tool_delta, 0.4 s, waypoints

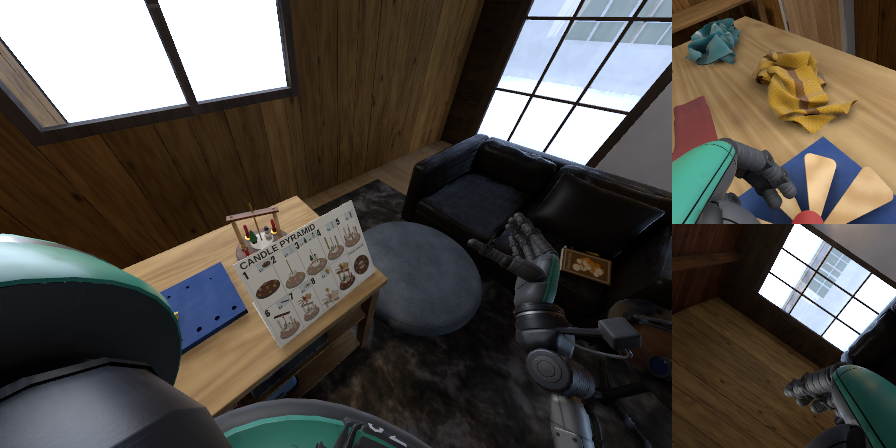R 303 300 295, -46 -16 87, 89 -10 45, 96, tips 15 -12 123, 21 106 124, 4 106 125, -13 107 122, -28 104 102. L -640 634 236, -14 93 33, 91 0 41, 41, tips 15 -19 124, 24 -75 125, 6 -75 126, -10 -40 66, -21 -39 60. Base. Head 22 43. Camera 736, 0 69 73, 100 0 0

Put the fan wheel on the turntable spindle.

R500500500 L500500506500500500499t500500500i500500500r500500500l500500500 B500500500
